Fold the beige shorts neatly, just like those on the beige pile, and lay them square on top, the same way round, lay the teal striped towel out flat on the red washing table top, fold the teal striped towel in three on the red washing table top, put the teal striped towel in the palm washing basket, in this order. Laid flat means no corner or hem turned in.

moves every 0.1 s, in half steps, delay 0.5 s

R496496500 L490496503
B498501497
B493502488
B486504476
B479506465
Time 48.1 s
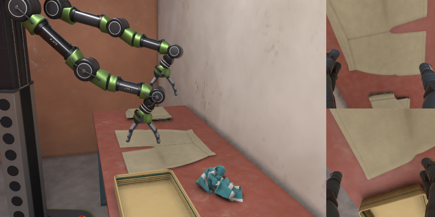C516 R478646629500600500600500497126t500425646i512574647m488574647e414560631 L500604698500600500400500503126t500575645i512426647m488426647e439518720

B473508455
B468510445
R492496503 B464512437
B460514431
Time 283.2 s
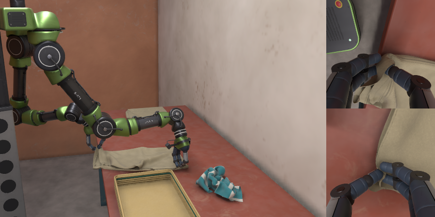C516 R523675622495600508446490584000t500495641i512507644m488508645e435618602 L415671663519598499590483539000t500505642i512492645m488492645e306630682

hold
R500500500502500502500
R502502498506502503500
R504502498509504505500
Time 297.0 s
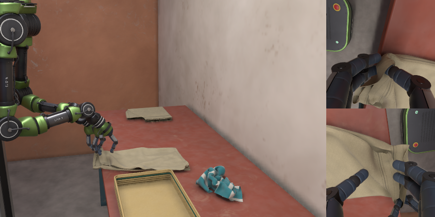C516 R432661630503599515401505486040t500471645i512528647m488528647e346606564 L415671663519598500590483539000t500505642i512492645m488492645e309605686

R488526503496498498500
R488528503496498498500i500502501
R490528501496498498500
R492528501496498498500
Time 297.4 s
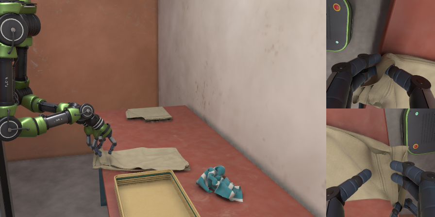C516 R430664630504599512401506484027t500478643i512522645m488522645e346606563 L415671663519598500590483539000t500505642i512492645m488492645e309605686

R494528501
R496526502
R496524500
R498522500
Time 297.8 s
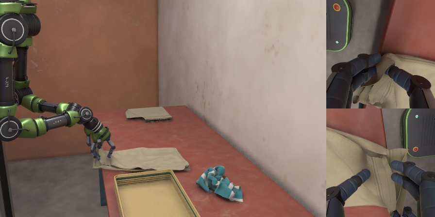C516 R428669631504599510402506483034t500474645i512525647m488525647e346606563 L415671663519598500590483539000t500505642i512492645m488492645e309605686

R498520500
R498516500
hold
hold
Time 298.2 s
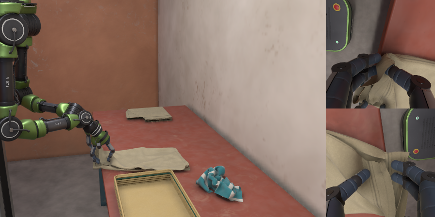C516 R428673631505600509402506482034t500474645i512525647m488525647e347606563 L415671663519598500590483539000t500505642i512492645m488492645e309605686

hold
hold
hold
hold
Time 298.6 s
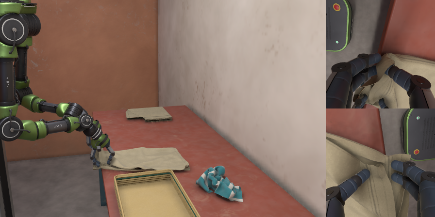C516 R428677631505600509402506482034t500474645i512525647m488525647e347606563 L415671663519598500590483539000t500505642i512492645m488492645e309605686

R498500498
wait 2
R500500500500500498500t500503499i500497499m500498499
Rt500509497i500492498m500493498
R500500500500500498500t500517494i500486496m500487496
R502500500500500498500t500521492i500483495m500483495
Rt500518493i500485495m500485495
R502498500502500498500t500512496i500489497m500488497
R502498500t500507498
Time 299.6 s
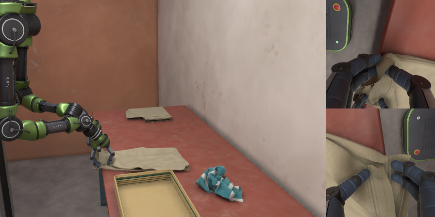C516 R428677631505599509402507482032t500475645i512524646m488524646e347606563 L415671663519598500590483539000t500505642i512492645m488492645e309605686

Ri500492498
R502500500500500498500t500507498m500493498
R502500502t500509497i500491497m500491497
Rt500510496i500490496m500490497
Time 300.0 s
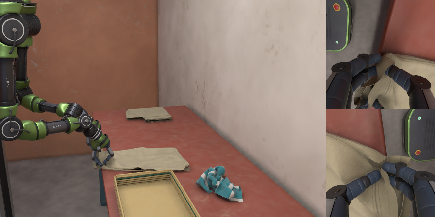C516 R428677631507599509402508482000t500493639i512511643m488510642e347606563 L415671663519598500590483539000t500505642i512492645m488492645e309605686

R502498500t500511495i500489496m500489496
R502498500500500498500t500511495i500488496m500488496
Rt500512495m500488495
R500500500
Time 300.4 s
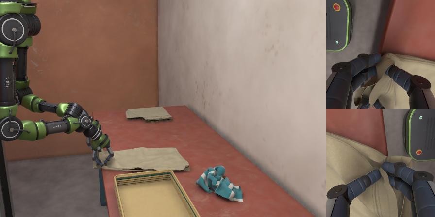C516 R429677631507599509402509482000t500493640i512510644m488510643e347606563 L415671663519598500590483539000t500505642i512492645m488492645e309605686

hold
Ri500488495m500487495
Rt500513494
Ri500487494m500486494
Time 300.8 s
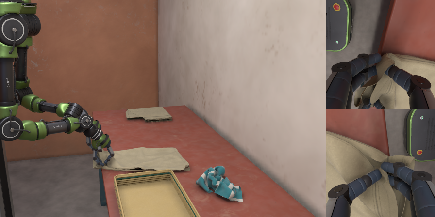C516 R429677631508599509402510482000t500493641i512508644m488509645e348606563 L415671663519598500590483539000t500505642i512492645m488492645e309605686

Rt500514493
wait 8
R496496498502500498500
R494490497503500494500
R489486495505500491500
R485484494505502489500
R483488492505502489500
R481492492505502487500
R481496492507502487500
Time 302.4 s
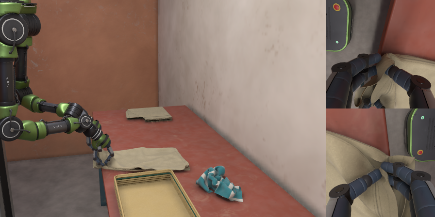C516 R429677631509599509402510482000t500494641i512509645m488509645e347606563 L415671663519598500590483539000t500505642i512492645m488492645e309605686

R481498492506502485500
R481500490506500485500
R481500492504500483500
R481502490504502485500
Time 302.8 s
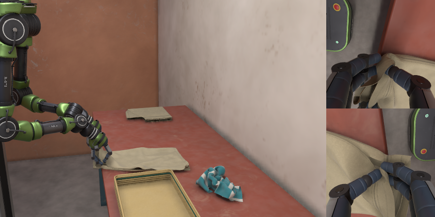C516 R427674630515598512403517484000t500494641i512509645m488509645e343605558 L415671663519598500590483539000t500505642i512492645m488492645e309605686

R481502492504502485500
R483504492505502487500
R485504494505500487500
R487504493505500489500
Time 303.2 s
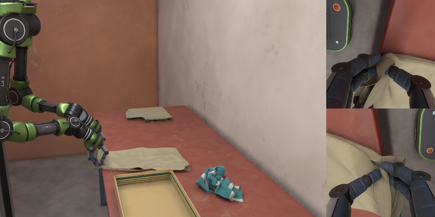C516 R424674628524596516405526485000t500494641i512509645m488509645e340604552 L415671663519598500590483539000t500505642i512492645m488492645e309605686

R489502495503500492500
R491500495
hold
hold
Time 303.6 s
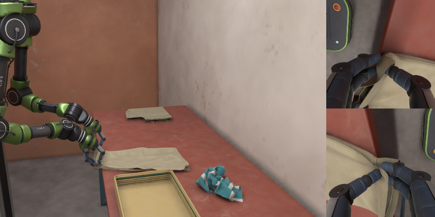C516 R421675627533593518407535487000t500494641i512509645m488509645e339602548 L415671663519598500590483539000t500505642i512492645m488492645e309605686

hold
R496502498
R494502499t500508496i500492496m500492496
R490502497498500500500t500496501i500502500m500502499
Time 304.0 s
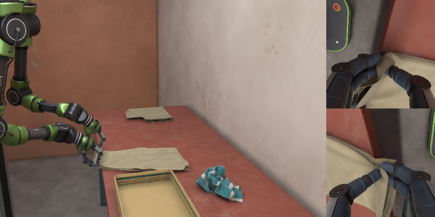C516 R420675627537591519409539488000t500494641i512509645m488509645e339602545 L415671663519598500591483539000t500505642i512492645m488492645e309605686

R490502497t500489504i500508502m500508502
R490500497t500483504i500514502m500514502
R492500499498500500500t500487503i500510502m500510502
R492500499t500488501i500511501m500511501
R490500501t500497500i500504500m500504500
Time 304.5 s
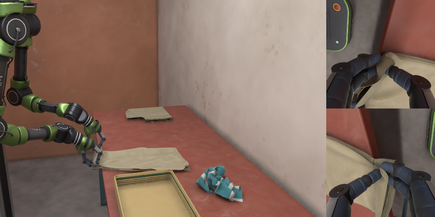C516 R419675627537591520409540488000t500493642i512509645m488509645e340602545 L415671663519598500591483539000t500505642i512492645m488492645e309605686

R490500499498500498500t500494500i500506500m500507500
R490500501t500498500m500504500
R492502501498500500500t500494500i500507500m500507500
R492502499t500497500i500503500m500503500
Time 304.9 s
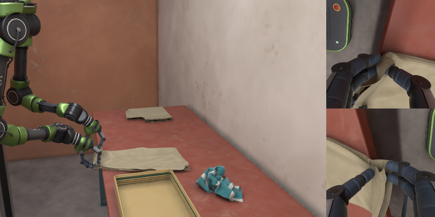C516 R418675626537591518409539487025t500478646i512520647m488520647e340601544 L415671663519598500590483539000t500505642i512492645m488492645e309605686

R492500499498500500500t500494500i500506500m500506500
R492502499498500498500t500497500i500503500m500503500
R494504501501500490500t500495500i500505500m500505500
R498510500504502481500
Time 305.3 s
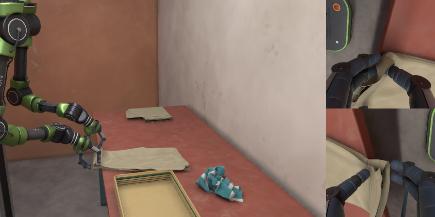C516 R416675626537591517409540487036t500473646i512526647m488526647e341601543 L415671663519598500590483539000t500505642i512492645m488492645e309605686

R500512500507502473500t500496500i500504500m500504500
R500512502507502471500t500497500i500504500m500504500
R500512502509502471500t500497500
R500512502509502471500t500497500i500503500m500503500
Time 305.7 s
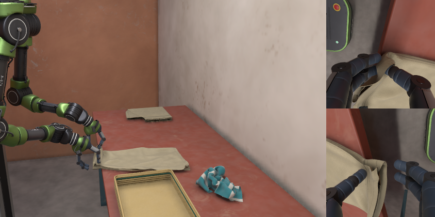C516 R415676626538591516409540487047t500467646i512531647m488531647e342601543 L415671663519598500590483539000t500505642i512492645m488492645e309605686

R502514500507502471500
R502512502507500471500t500499500i500501500m500501500
R506508503505500477500
R511502505504500485500t500501500i500499500m500499500
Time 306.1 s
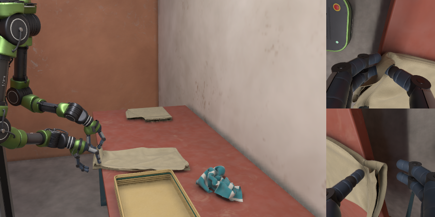C516 R415678626552583519417554489055t500463646i512535647m488535647e346602542 L415671663519598500590483539000t500505642i512492645m488492645e309605686

R517500504503502490500t500504499i500497499m500497499
R519500504503502490500t500503500i500497500m500497500
R517500504503500490500t500505499i500496499m500496499
R515500504501500492500t500500501i500500501m500500501
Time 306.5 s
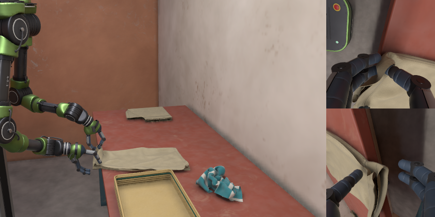C516 R416680626564573522426567493059t500461646i512537647m488537647e349602544 L415671663519598500590483539000t500505642i512492645m488492645e309605686

R510500503501500494500i500500501m500500501
Rt500499500i500501500m500501500
hold
R500498500
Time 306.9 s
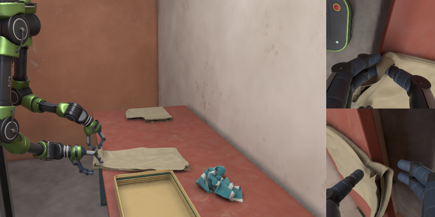C516 R419680627571567523432573495055t500464645i512535646m488535646e350604547 L415671663519598500590483539000t500505642i512492645m488492645e309605686

hold
Rt500503500i500497500m500497500
R498498502t500506500i500496500m500496500
R498496502t500503500i500497500m500497500
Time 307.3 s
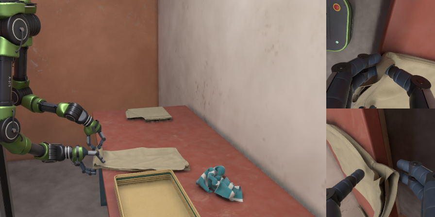C516 R421680628573564524435576496054t500464646i512535647m488535647e350604550 L415671663519598500590483539000t500505642i512492645m488492645e309605686

R498494502t500504500i500495500m500495500
R498494502t500506499i500495499m500495499
R498494502t500503500i500497500m500497500
R498496502t500504500i500496500m500495500
R498496502t500504501i500496501
R498494502m500496500
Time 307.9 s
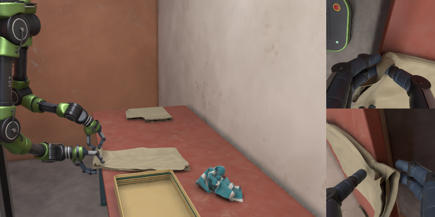C516 R421680628573564524435576496046t500469645i512532646m488532646e350604550 L415671663519598500590483539000t500505642i512492645m488492645e309605686

R498494504t500504500i500496500m500496500
R498494502t500505500i500495500m500496500
R498496502500500502500t500505500i500495500m500496500
Rt500505500i500495500m500496500
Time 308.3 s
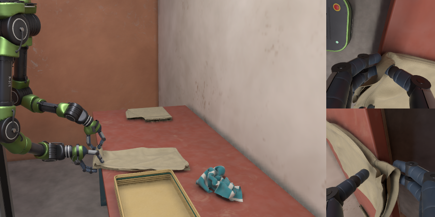C516 R421679629573564524435576496037t500473645i512528646m488527646e350604549 L415671663519598500590483539000t500505642i512492645m488492645e309605686

R498498500498500504500t500505500i500495500m500496500
R498498500t500505500i500495500m500496500
Rt500504500i500495500m500496500
R498498500500500502500t500505500i500494500m500496500
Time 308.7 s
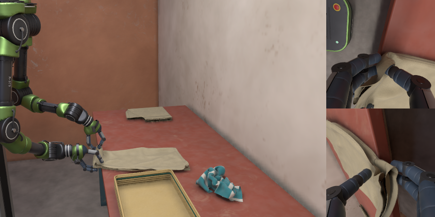C516 R421678629573564524435576496027t500478645i512523647m488522646e350604549 L415671663519598500590483539000t500505642i512492645m488492645e309605686

R498496500500500502500i500494500m500496500
R498496500498500504500t500505500i500494500m500496500
Rt500506500i500494500m500496501
R498498500i500494499m500495500
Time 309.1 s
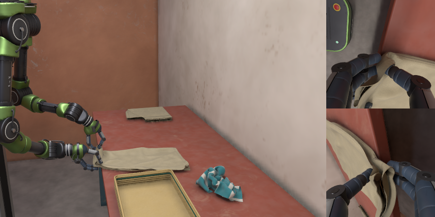C516 R421678629572565523434575495018t500483646i512518647m488519646e349604549 L415671663519598500590483539000t500505642i512492645m488492645e309605686

R498500500500500502500t500506499i500494499m500495500
Rt500507499i500493499m500494499
Rt500503499m500494500
Ri500493499m500493499
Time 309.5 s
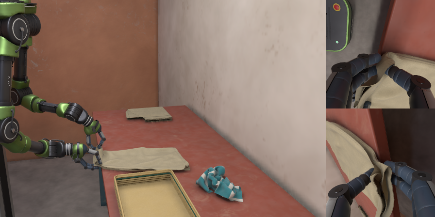C516 R421678629571567523432573495008t500488646i512512647m488514646e349604548 L415671663519598500590483539000t500505642i512492645m488492645e309605686

Ri500497498m500493499
Rm500492499
hold
Rt500505498i500497499
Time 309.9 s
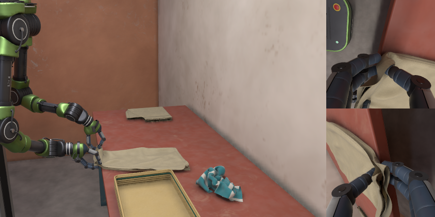C516 R421678629570568523432573495003t500490647i512509648m488511647e349604548 L415671663519598500590483539000t500505642i512492645m488492645e309605686

Rt500514494i500490496m500490495
Rt500522488i500483492m500484491
Rt500527485i500479490m500480489
Rm500480489
Ri500481491
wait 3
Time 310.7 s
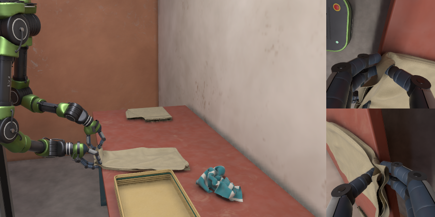C516 R421678629570568523432573495000t500490646i512506647m488506647e349604548 L415671663519598500590483539000t500505642i512492645m488492645e309605686

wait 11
R498498500t500523487i500484492m500483491
R498498502t500514493i500491496m500491495
R498496502t500497498i500506499m500506498
R498496504t500492499i500510500m500510499
Rt500491500i500511500m500511500
R498498504t500492500i500510500m500510500
Rt500497500i500504500m500504500
Ri500501500m500500501
Rt500501500i500499500m500498500
Rm500498500
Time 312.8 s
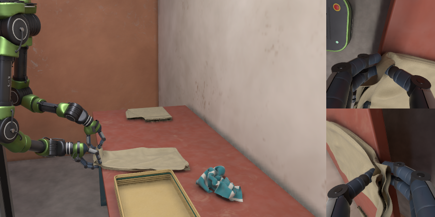C516 R421677630570568523431573495010t500486645i512512646m488513646e349604548 L415671663519598500590483539000t500505642i512492645m488492645e309605686

Ri500499500
hold
Rt500503500i500497500m500496500
Rt500504500i500496500m500495500
Ri500496500m500495500
Rt500504500i500496500m500495500
Rt500504500i500496500m500495500
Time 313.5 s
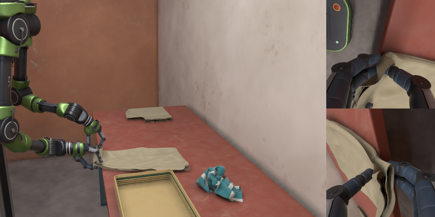C516 R421677630570568523431573495019t500482645i512518646m488517647e349604548 L415671663519598500590483539000t500505642i512492645m488492645e309605686

Rt500504500i500495500m500495500
Rt500504500i500495500m500495500
Rt500505500i500495500m500494500
Rt500505500i500495500m500494500
Rt500506500i500494500m500493499
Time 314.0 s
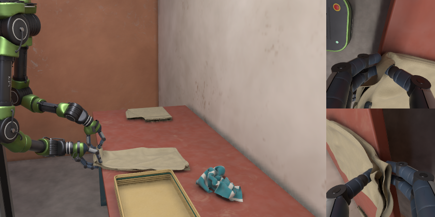C516 R421677630570568523431573495011t500485645i512514646m488513647e349604548 L415671663519598500590483539000t500505642i512492645m488492645e309605686

Rt500501499i500493499m500492498
Ri500492499m500495499
Rt500506498i500496498m500495498
Rt500516494i500491495m500490495
Rt500524489i500485492m500483491
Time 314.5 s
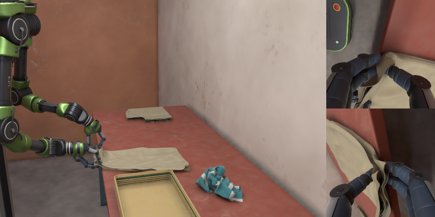C516 R421677630570568523432573495003t500488647i512509648m488508648e349604548 L415671663519598500590483539000t500505642i512492645m488492645e309605686

Rt500528484i500480489m500478488
Rt500527485
Rm500479489
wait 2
R498494498500500502500 L496498500
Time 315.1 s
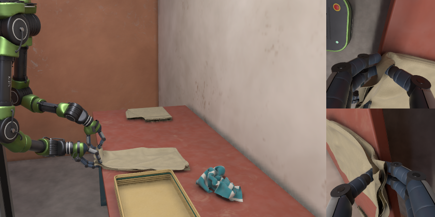C516 R421677630570568523432573495000t500489646i512507647m488506648e349604548 L415671663519598500590483539000t500505642i512492645m488492645e309605686

R494490499500500504500 L494496499502500498500
R492486497499498506500 L490494497
R489484495499498508500 L488492497504500498500
R489480495499500508500 L488490497504500498500
R487478495501500510500 L486490498506500497500
R487478495499500510500 L486490498504500496500
R487476495499498510500 L486490498504500496500
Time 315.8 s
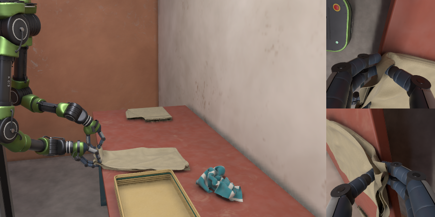C516 R420676630568569523430571494000t500489646i512507647m488506648e349603547 L414671663519598500590482539000t500505642i512492645m488492645e308604687

R488476497499498510500 L486490498504500498500
R487480495501498510500 L488492497504500498500
R490482497501500508500 L490492497504500498500
R492486497501500506500 L492494499
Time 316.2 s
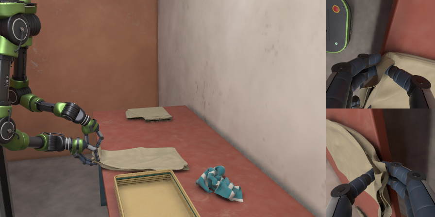C516 R418673629565573523426567494000t500490646i512507647m488506648e348602544 L412669663521598503590480538000t500505642i512492645m488492645e307604688

L494496499
R498496498500500502500
hold
hold
